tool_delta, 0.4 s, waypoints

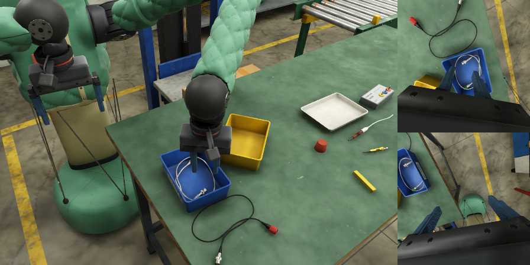R -283 420 537, 0 100 0, -92 0 -40, 110. L 17 548 483, 0 100 0, -100 0 9, 40. Camera 680, 0 67 74, 100 0 0

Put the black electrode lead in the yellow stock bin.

R500500500 L541450510500500558500
